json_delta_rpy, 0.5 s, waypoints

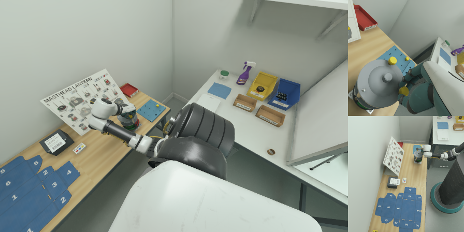R 426 -365 973, 0 0 -100, -10 -100 0, 13, tips 16 33 124, 24 60 125, 6 61 125, -10 43 56, -22 41 51. Base. Head -69 54. Camera 19 -72 1553, 21 -55 -81, -93 -37 0

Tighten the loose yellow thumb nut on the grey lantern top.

{"arm": {"position": {"x": -2.0, "y": -2.9, "z": 0.0}, "rotation": {"roll": 0.2, "pitch": 0.0, "yaw": 37.8}, "grip": 0.22, "thumb": {"thumb_x": -0.7, "thumb_y": -4.4, "thumb_z": 0.2}, "index": {"index_x": 0.0, "index_y": 3.4, "index_z": 0.1}, "middle": {"middle_x": -0.3, "middle_y": 4.3, "middle_z": 0.1}, "ring": {"ring_x": -0.3, "ring_y": 0.3, "ring_z": 0.4}, "little": {"little_x": 0.3, "little_y": 0.0, "little_z": -0.1}}, "base": {"forward": -0.1, "left": -0.1, "turn_left": 0.0}, "head": {"pan": 0.1, "tilt": 0.0}}
